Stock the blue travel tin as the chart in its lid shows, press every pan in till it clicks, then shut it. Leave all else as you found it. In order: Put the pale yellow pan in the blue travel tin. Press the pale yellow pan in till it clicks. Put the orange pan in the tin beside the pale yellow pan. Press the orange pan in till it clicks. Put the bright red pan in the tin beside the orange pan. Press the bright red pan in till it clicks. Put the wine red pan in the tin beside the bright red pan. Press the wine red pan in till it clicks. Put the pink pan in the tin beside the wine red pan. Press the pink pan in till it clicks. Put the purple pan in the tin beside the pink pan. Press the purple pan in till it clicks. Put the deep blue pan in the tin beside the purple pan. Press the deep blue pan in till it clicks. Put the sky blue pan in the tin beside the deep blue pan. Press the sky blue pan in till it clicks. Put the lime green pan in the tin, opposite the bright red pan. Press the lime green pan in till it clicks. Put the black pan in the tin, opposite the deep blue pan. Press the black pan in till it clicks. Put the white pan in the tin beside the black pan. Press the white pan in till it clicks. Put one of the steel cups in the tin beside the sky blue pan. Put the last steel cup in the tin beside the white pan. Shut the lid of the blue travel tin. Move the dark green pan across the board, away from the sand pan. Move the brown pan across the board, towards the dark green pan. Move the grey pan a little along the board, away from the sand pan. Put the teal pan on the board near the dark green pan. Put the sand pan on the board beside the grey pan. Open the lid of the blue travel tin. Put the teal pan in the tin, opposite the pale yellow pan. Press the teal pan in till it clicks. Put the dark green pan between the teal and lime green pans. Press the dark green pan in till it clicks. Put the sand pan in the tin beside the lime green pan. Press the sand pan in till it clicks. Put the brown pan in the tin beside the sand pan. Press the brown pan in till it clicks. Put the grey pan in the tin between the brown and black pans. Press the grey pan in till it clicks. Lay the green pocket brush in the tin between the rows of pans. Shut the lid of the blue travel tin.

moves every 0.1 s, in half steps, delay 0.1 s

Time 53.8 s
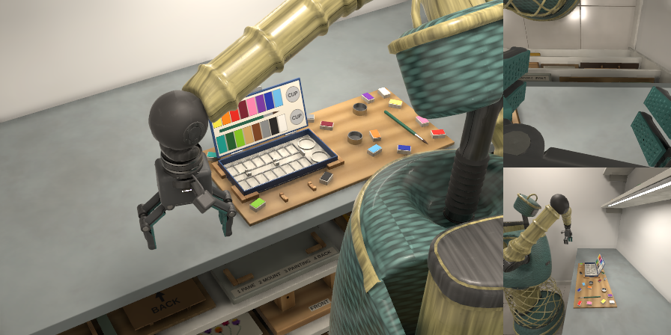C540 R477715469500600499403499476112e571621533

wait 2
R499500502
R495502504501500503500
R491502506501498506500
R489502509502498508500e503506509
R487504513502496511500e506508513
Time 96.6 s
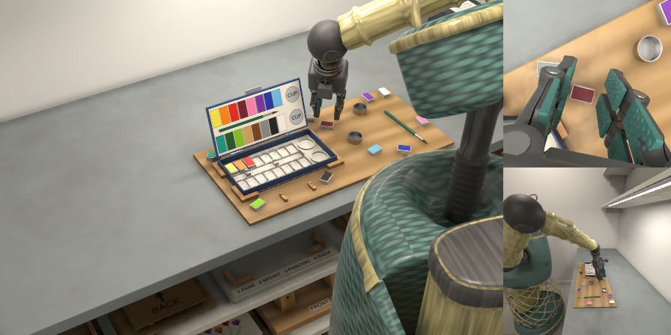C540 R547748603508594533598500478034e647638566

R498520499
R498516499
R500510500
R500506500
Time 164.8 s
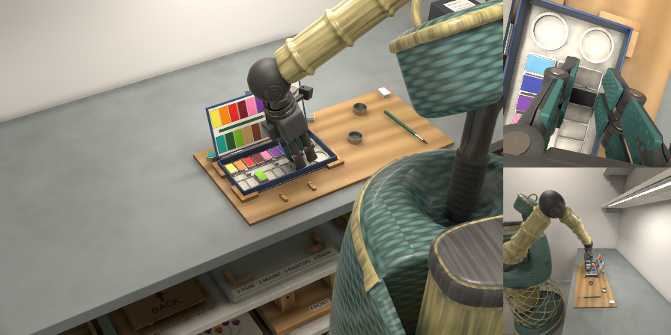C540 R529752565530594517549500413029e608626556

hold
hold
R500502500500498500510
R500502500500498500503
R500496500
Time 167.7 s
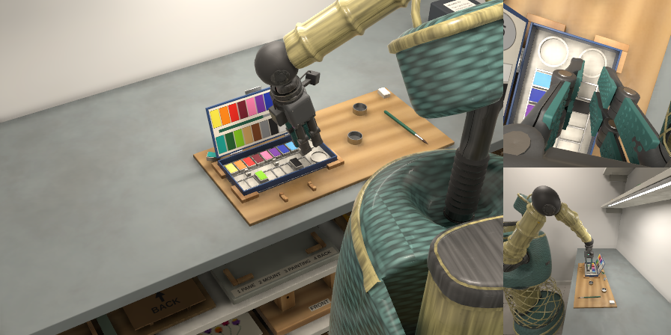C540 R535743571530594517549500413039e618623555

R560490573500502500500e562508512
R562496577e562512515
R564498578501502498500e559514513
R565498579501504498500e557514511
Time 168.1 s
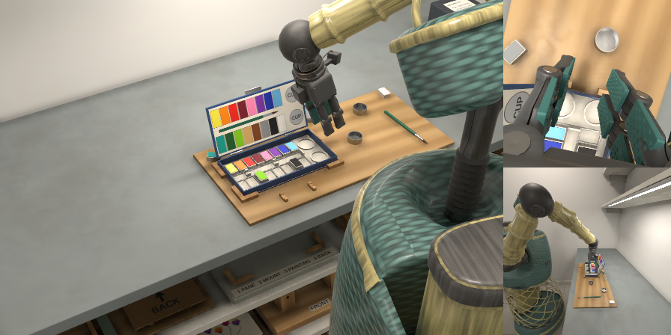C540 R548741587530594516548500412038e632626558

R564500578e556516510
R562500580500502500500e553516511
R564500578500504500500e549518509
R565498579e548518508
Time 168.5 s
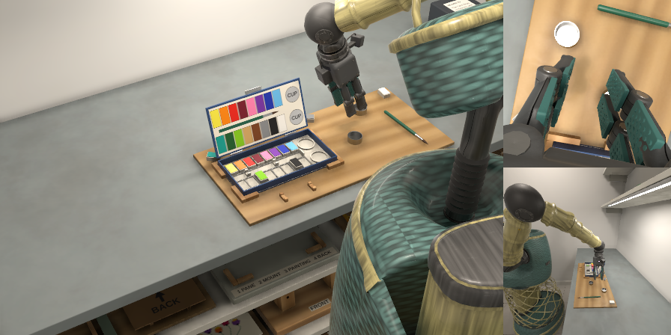C540 R562741605530594515545499411038e644630561

R564500578503502499500e543518507
R564500578503502499500e541518508
R562500577501502498500e538520508
R562504577501502498500e534524510
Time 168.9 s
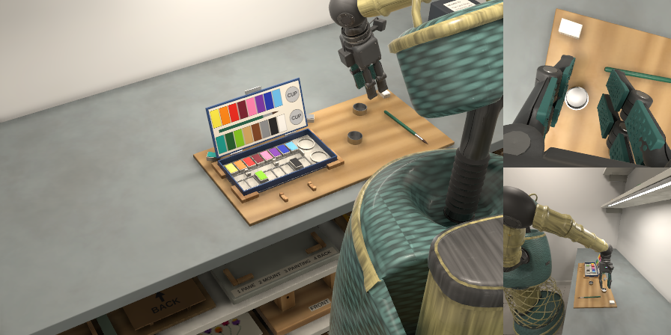C540 R576742622530594514544500410038e653634563

R558510572e528524512
R545518556e519522510
R529524536503502499500
R512518515
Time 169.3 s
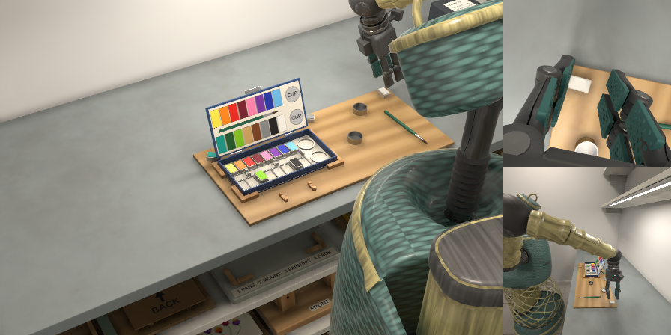C540 R586746634531594514543500410038e658639565

R502504504
R500498500500500500500
hold
R498500499
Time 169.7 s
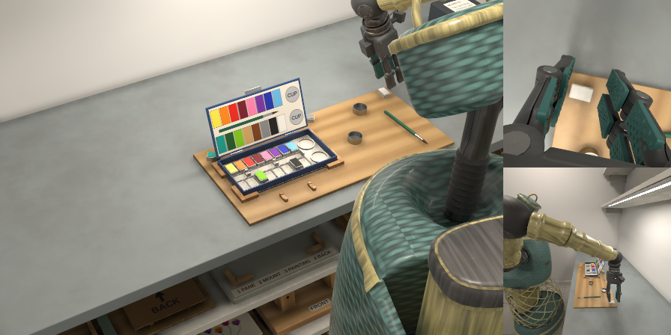C540 R587746635531594514543500409038e658640565

hold
hold
hold
R498498499
hold
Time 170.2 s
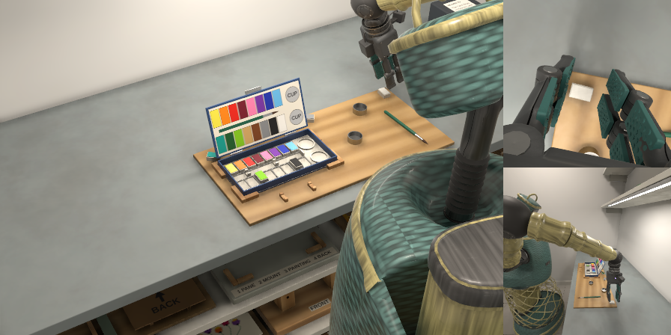C540 R587746635531594514543500409038e658640565

hold
R498500499
hold
R500508500
R499522502
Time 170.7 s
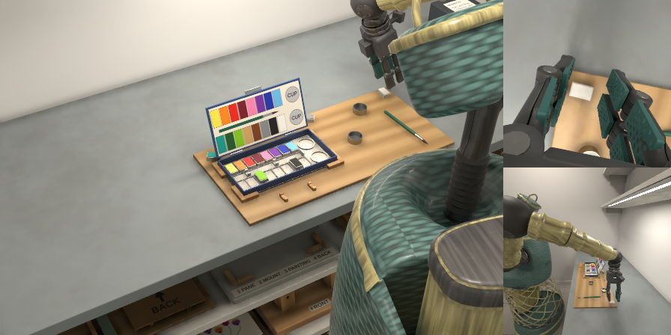C540 R586746634531594514543500409038e657640565

R499530502
R500528500
R500520500
R500512500e503510507
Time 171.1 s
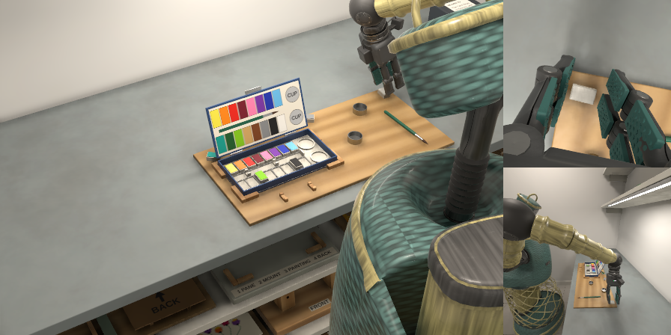C540 R586752635531594514542500409038e656642567

hold
hold
hold
R498500499500500500482
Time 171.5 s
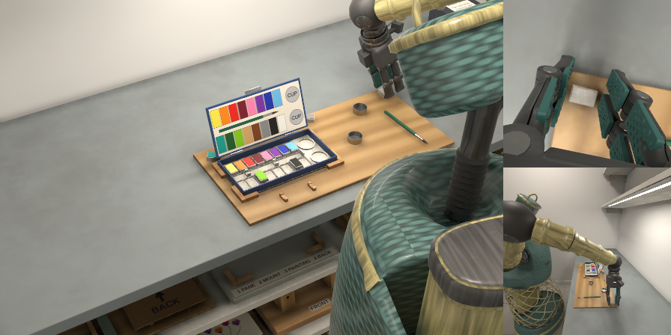C540 R586753635531594514543500409038e657643568

hold
R500500500
hold
hold
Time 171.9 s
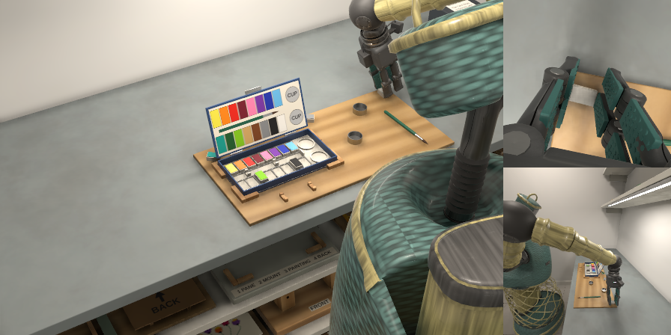C540 R586753635531594514543500410029e656643568

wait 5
R500500500
hold
hold
R500494500
R500484500
R500468500
R496458492
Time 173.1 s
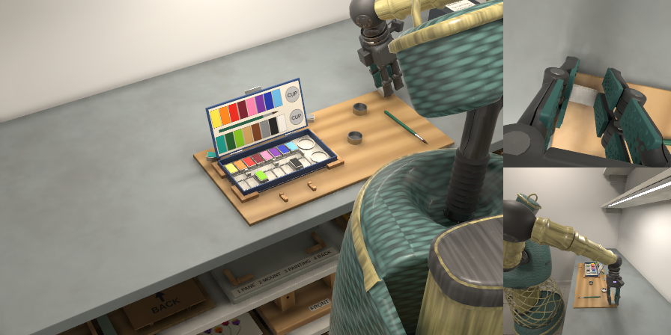C540 R586751635531594514543500409029e657641566

R478456471e498476484
R459462449e487474484
R442476428500498500500e474472485
R433490417500496500500e464474488
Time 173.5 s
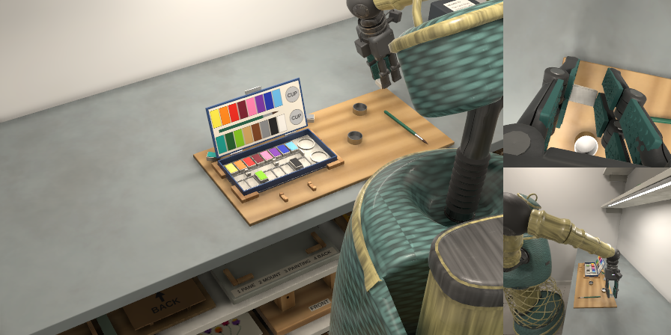C540 R581742627531594515543500410029e654635563

R430496413e459476490
R430500413498498499500e455478492
R430502413497498501500e452480492
R429500412499496502500e449480490
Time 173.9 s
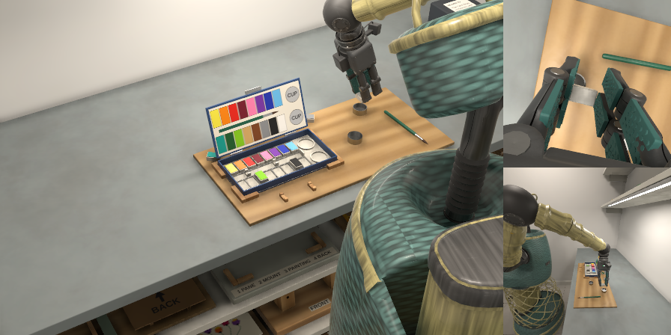C540 R566742609531594516545500411029e644630561

R430500413e447480489
R430500413497498501500e444482490
R430502413497496501500e440484489
R432502414e438486488
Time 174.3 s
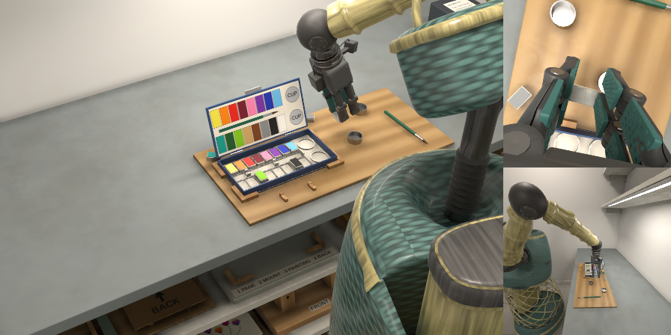C540 R549742587530594516547500412029e632625558

R432504414500498500500e436488489
R434508418500498500500e435492490
R448520437
R467526456
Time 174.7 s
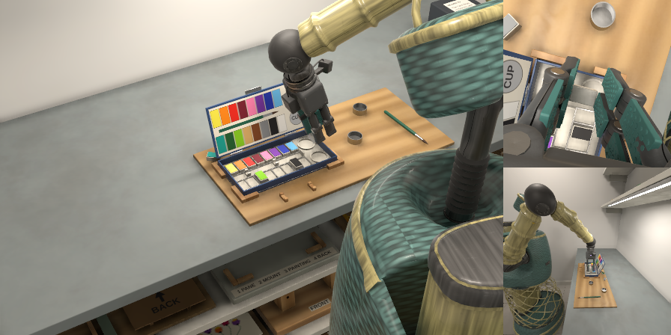C540 R536743572530594517549500413029e617623555

R484520480
hold
R500500500
hold
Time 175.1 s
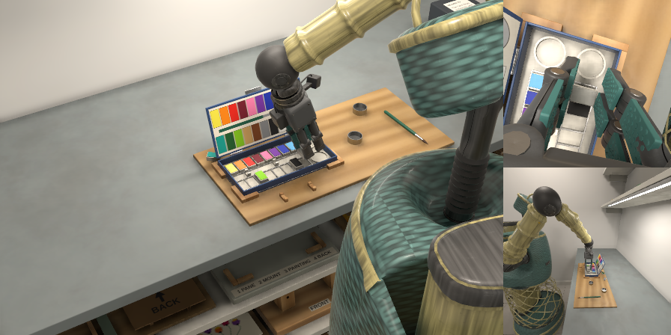C540 R533746568530594517549500413029e615624555

R500502500
R500510500500498500500
R499518497
R499522497
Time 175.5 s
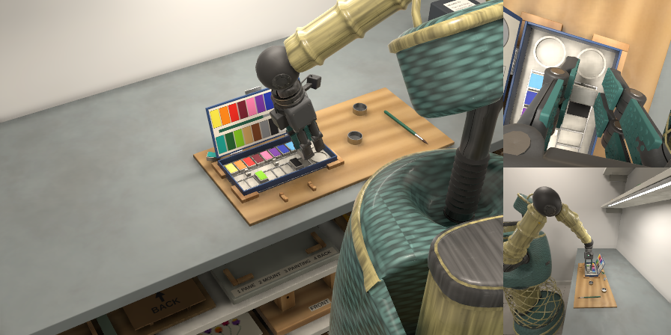C540 R534748568530594517549500413029e614625556

R500518500
R500512500
R500508500
hold
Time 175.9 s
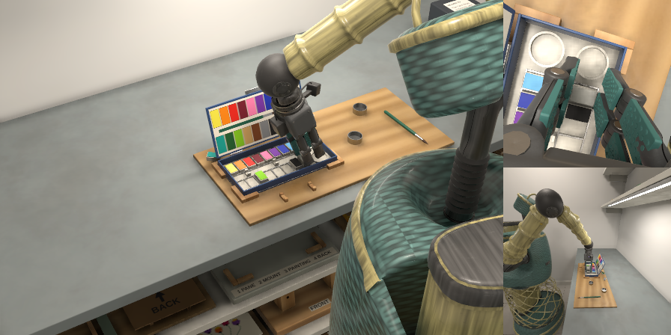C540 R533751567530594517549500413029e612626557

R500504500
hold
hold
R500500500
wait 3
R500500500500500500510
R500500500500500500503
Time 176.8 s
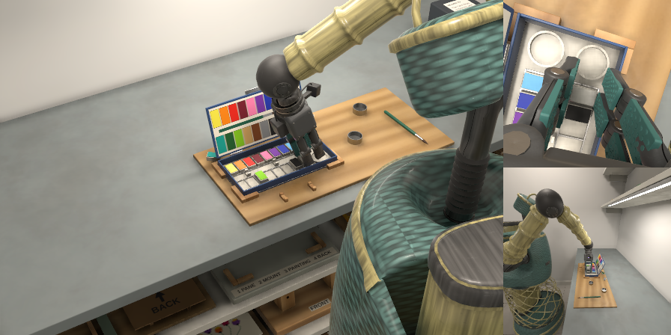C540 R534751567530594517549500413029e612626557

R500498500
R498492499
R502488501
R513490506
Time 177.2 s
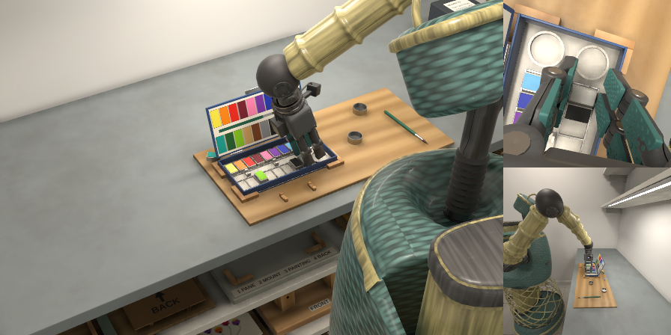C540 R533750567530594517549500413032e613625556

R518494509
hold
hold
R498500499500500500468
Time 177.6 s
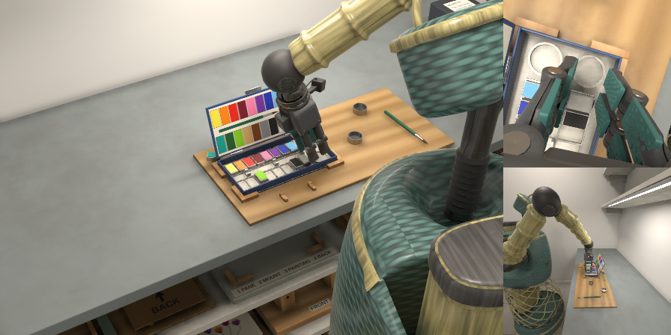C540 R536749569530594517549500413032e615624556

hold
hold
hold
R500502500
